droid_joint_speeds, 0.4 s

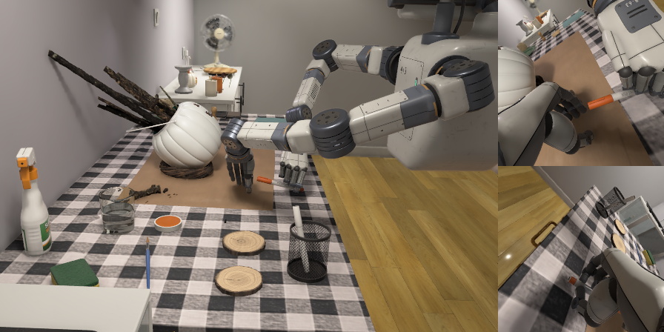R joints 92 64 -133 119 97 -18 -51, 326 -135 21, 14 2 -99, 7 100 3, 0, tips 18 37 106, 19 57 108, 6 45 63, -10 42 56, -22 42 51. L joints 66 -2 -80 44 106 -59 -59, 455 -135 39, -13 -10 -99, 3 99 -10, 30, tips 15 -24 124, 21 -70 125, 4 -69 125, -12 -70 122, -28 -71 110. Torso joints 527. Camera 539 1021 507, -7 -94 -33, -100 6 3

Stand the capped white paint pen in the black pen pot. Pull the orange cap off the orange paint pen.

[0.00, 0.00, 0.00, 0.00, 0.00, 0.00, 0.00, 0.99, 0.000, 0.000, 0.000, 0.000, 0.000, 0.000, 0.000, 0.000, 0.000, 0.000, 0.000, 0.000, 0.000, 0.000, 0.000, 0.09, -0.01, 0.05, -0.13, 0.06, -0.12, -0.08, 0.69, 0.000, 0.000, 0.000, 0.000, 0.000, 0.000, 0.000, 0.000, 0.000, 0.000, 0.000, 0.000, 0.000, 0.000, 0.000, 0.001]
